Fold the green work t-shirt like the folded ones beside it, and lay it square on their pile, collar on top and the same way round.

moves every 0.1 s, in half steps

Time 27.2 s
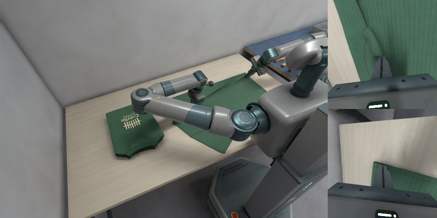C547 R636723531483588544532548418004e730642501 L526722461491597522535524410004e462646400

hold
hold
hold
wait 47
R501498499500500500531 L501500499500500500531
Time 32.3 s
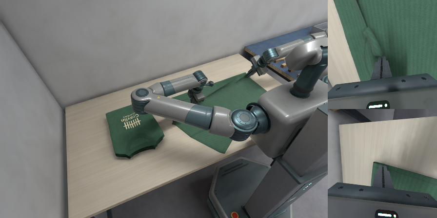C547 R636723531483588544532548418005e730642501 L526722461491597522535524410006e462646400

R501498496494500497500 L503498497496500499500
R503496494488498495500 L503498494493500496500
R504498490483498492500e482480505 L504496493490500496500
R505496488480500493500 L504496490490500496500
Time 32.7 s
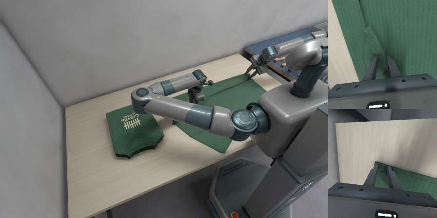C547 R636722530485591538534541415035e729641501 L527721461493598518536520409035e463646400

R505494486480500493500 L506496487488500495500
R505492486480500493500 L505496486488500495500
R505492488481500491500 L505496488488500495500
R504494490481500491500 L504496490490498496500
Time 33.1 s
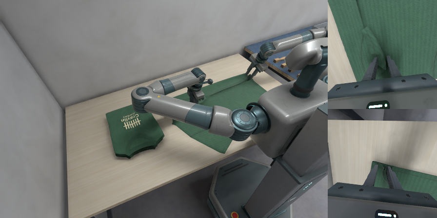C547 R637722528489595528535530411035e727638502 L528721459495599512536513408035e463645401

L504496493493498496500
R503496494 L503498494
L501498496499500499500
hold
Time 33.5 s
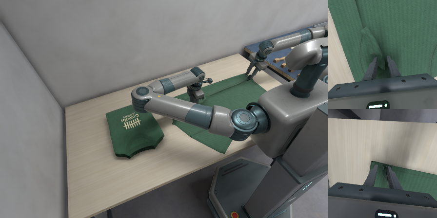C547 R637721528491597524536525410035e726637502 L528721458496599509537510408035e463645401

hold
hold
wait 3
R501498496494500497500 L503500494499500499500
R504496490490500496500 L505500488496500499500
